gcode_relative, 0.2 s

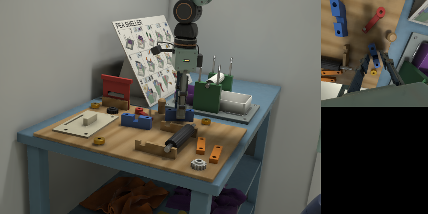R 482 -39 907, 0 1 -100, 47 -88 -1, 40. Base. Camera 116 995 1262, 36 -88 -31, -91 -40 6

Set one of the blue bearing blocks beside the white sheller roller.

G91 G1 X0.0 Y-0.1 Z-2.8
